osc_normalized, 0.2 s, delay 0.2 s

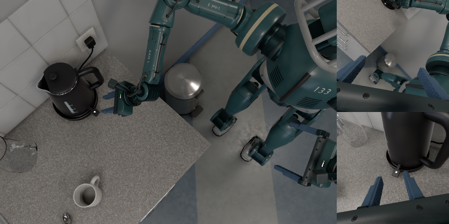R 576 -445 139, 52 -57 -64, -74 -68 0, 42. L 348 81 367, 4 -75 -66, -82 -40 41, 110. Camera 660 -49 1114, -21 -21 -95, -69 72 0

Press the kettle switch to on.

[-0.045, 0.052, 0.065, 0.004, -0.002, -0.003, -0.74, 0.000, 0.000, 0.000, 0.000, 0.000, 0.000, -1.00]
